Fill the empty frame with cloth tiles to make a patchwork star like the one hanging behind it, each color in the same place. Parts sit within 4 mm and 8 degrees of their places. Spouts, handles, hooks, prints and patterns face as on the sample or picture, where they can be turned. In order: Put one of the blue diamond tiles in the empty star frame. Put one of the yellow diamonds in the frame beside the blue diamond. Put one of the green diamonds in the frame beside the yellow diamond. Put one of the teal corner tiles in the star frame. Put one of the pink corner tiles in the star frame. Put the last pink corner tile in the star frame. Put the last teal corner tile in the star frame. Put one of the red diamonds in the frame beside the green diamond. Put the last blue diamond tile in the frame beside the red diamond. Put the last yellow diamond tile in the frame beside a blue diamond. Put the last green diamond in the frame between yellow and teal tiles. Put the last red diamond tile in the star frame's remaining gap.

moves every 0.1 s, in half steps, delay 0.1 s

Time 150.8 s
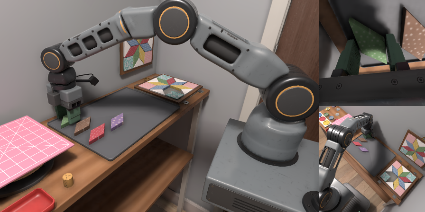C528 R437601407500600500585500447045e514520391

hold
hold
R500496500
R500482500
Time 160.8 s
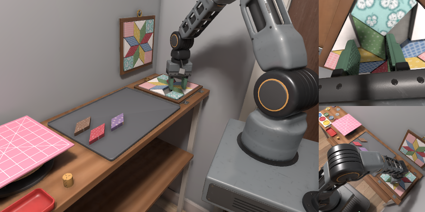C528 R528597475500600500402500480045e559493420

R500472500
R500480500
R500490500
hold
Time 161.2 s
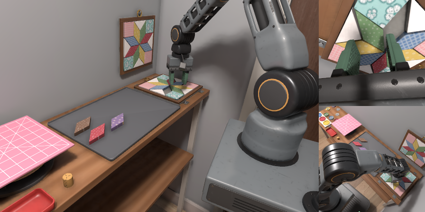C528 R528592475500600500402500480045e561490417

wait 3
R499500499
R493500490500492500500
R483500478500482500500
R467500457500466500500
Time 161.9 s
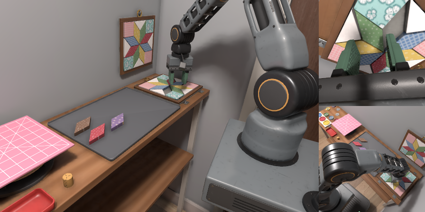C528 R527592474500600500402500478045e561490416

R451500436499450501500
R436500414499434501500
R426500398499422501500
R419500391500414500500
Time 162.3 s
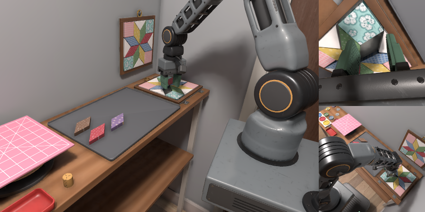C528 R517592461500600500416500446045e557488410

R416500389500412500500
R416500389499412501500
R416500389497412500500
R416500389497412500500
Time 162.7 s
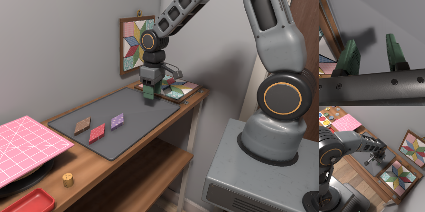C528 R499592438500600501465501406045e551486400

R414502387497412500500
R414504387499412501500
R416506389499412501500
R420510396497418500500
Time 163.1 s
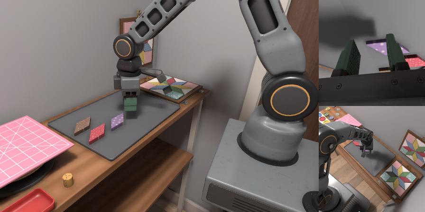C528 R481592414500600501529501404045e543488391

R426512407497426500500
R440514426499440501500
R458512446499456501500
R475508468499476501500
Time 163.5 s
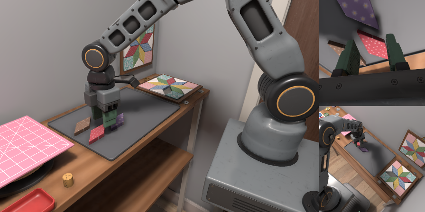C528 R466594393500600500575500434045e533494384

R488504486500488500500
R496502496500496500500
hold
hold
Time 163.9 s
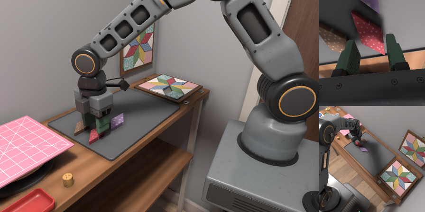C528 R463596389500600500582500443045e531496382

hold
R501508501
R501518501
R501528501
R500530500500502500500
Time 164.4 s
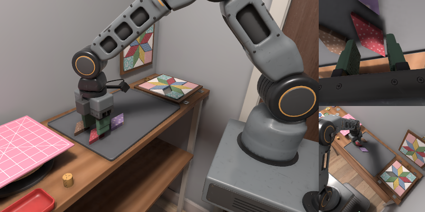C528 R463597389500600500582500443045e530497382

R500526500
R499516501
R500508500
hold
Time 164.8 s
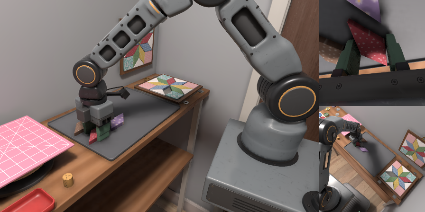C528 R463603389500600500582500442045e528499383

hold
hold
R501502499500498500500
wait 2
R501502499
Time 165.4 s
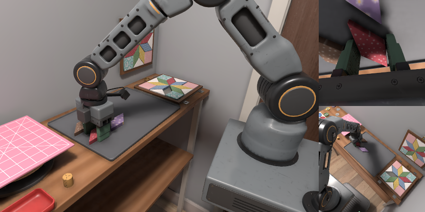C528 R463603389499600500582501443045e528499382

R504502498
R504502498499498499500
hold
R500502500
hold
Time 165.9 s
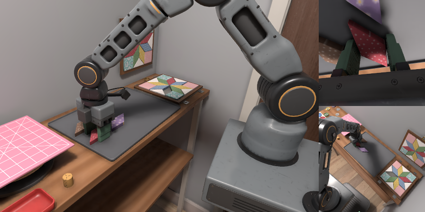C528 R463603389500600500582500443045e528499382

R500502500500500500492
hold
hold
hold
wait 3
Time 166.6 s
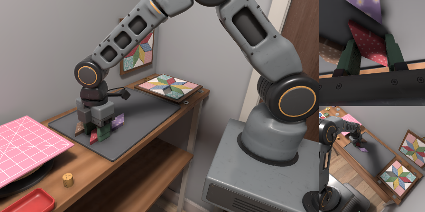C528 R463603389499600500582501443039e528499382

hold
hold
R500502500500500497497
hold
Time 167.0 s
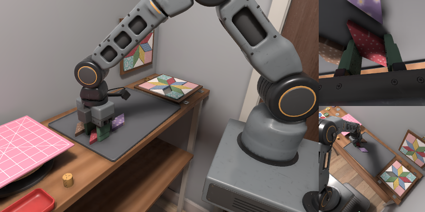C528 R463603389499600500582501443039e528499382

R500502500500500500500
hold
hold
R500496500
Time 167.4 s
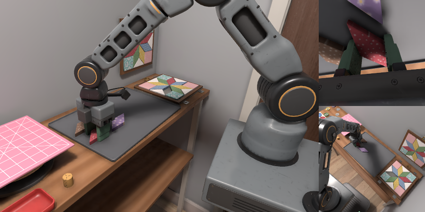C528 R463603389499600500582501443039e528499382

R500488500
R500478500
R500470500
R499466501500502500500
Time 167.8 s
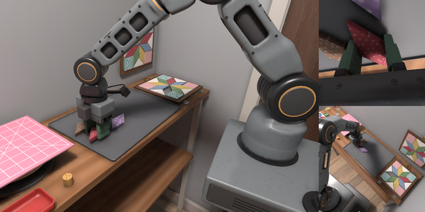C528 R463600389500600500582500443039e529498382

R500466503500504500500
R506470508500508500500
R509478514500514500500
R515488522500524500500
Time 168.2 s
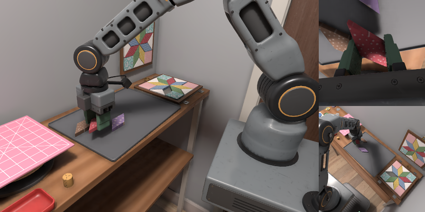C528 R464593390500600500580500440039e532494382

R520496531500532500500
R528500540501542499500
R531500549501552499500
R535500556500560500500
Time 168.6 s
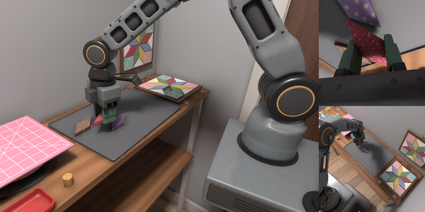C528 R469592397500600500561500421039e535492385

R539500560500564500500
R544498564500568500500
R545500566501570499500
R544500567503572500500
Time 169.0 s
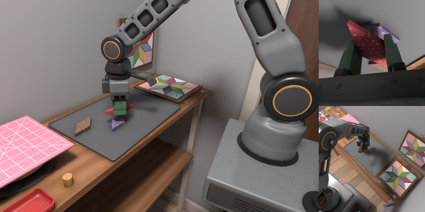C528 R477592411500600500517500401039e540490390

R542500566503572500500
R542500566500572500500
R544500567500572500500
R544500567501572499500
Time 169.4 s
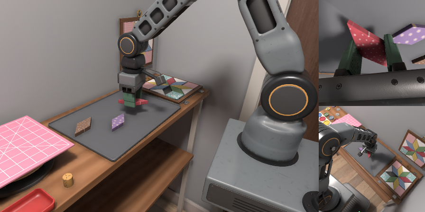C528 R487592425500600500464500407039e545488395

R542500566501570499500
R542500566501570499500
R544500567501572499500
R544500567501572499500
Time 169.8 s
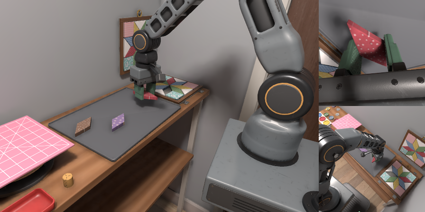C528 R496592439500600500422500438039e548488401

R544500567500572500500
R542500566501572501500
R542500566503570500500
R541500564501568499500
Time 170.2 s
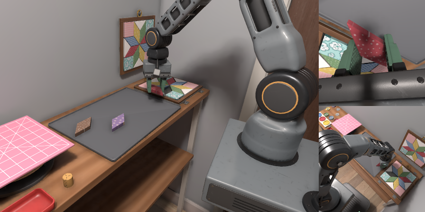C528 R506592454499600500401499487039e552489407

R541500561501566499500
R537500554501558499500
R532502547500552500500
R523504539500542500500
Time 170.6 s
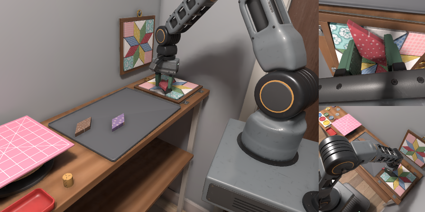C528 R514592466500600500405500533039e555490413

R519504532501532499500
R515502522501524499500
R509502514500516500500
R504502507500508500500
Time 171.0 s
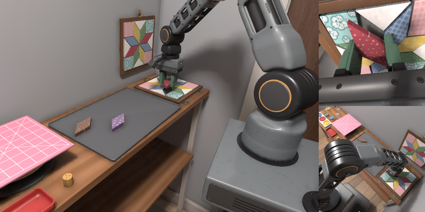C528 R518593473500600500416500554039e556492417

R502502504
hold
R500500500
hold
hold
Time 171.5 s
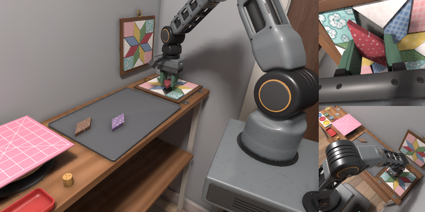C528 R518593473500600500417500555039e556492417

R499504499
R497510500
R497516500
R497518500
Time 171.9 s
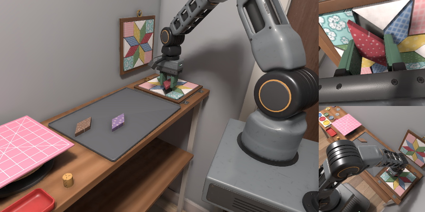C528 R518595473500600500417500555039e556493418

R499520499
R500518500
R500514500
R500508500
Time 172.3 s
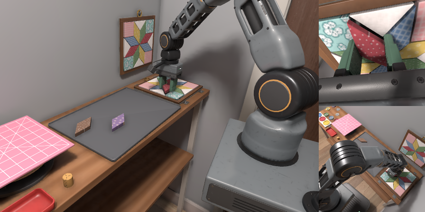C528 R518599473500600500417500555039e554495419

hold
hold
hold
R500500500500500500506
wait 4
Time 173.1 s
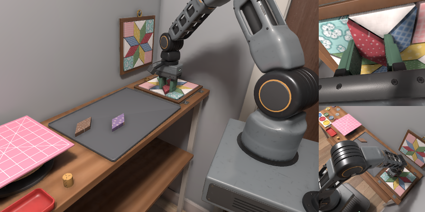C528 R518599473500600500417500555039e554495420

hold
hold
hold
hold
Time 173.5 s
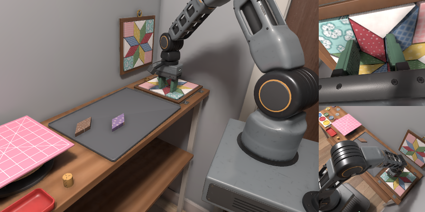C528 R518599473500600500417500555045e554495420

R500492500
R500484500
R500474500
R500470500
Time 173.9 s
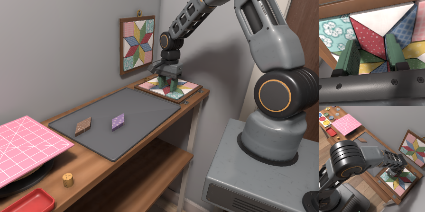C528 R518598473500600500417500555045e555494419

R500472500
R500480500
R500490500
hold
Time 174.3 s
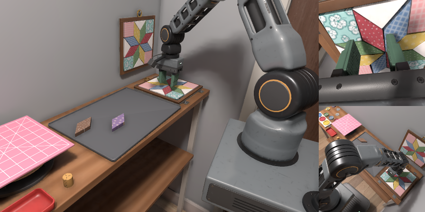C528 R518592473500600500417500555045e556492417

R500500500
hold
R500498500500500500540
R500492500500500500540
R500482500500500500540
R501466501500500500540
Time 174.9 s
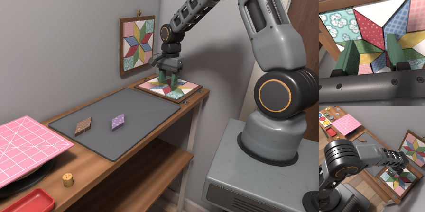C528 R518591473500600500417500555051e556492417

R503454500500496500534
R513446498500480500500
R523446497500462500500
R537456496499438501500
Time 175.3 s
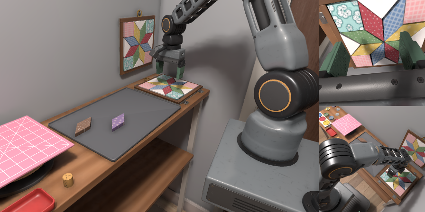C528 R519582473500600500413500550087e559488413

R548468493499418501500
R554482493499408501500
R556492493500404500500
R556498493500404500500
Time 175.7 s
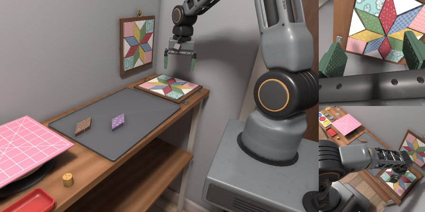C528 R528575472499600500400499497094e566484408

R555500492500404500500
R551500493497412500500
R544500495497424500500
R528500497500448500500
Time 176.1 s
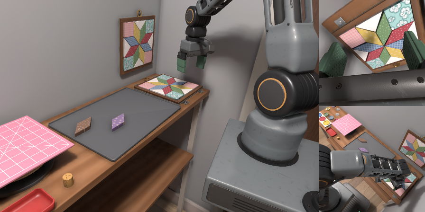C528 R540575470500600500425500434094e571482404

R516500498500472500500
R506500500500488500500
hold
hold
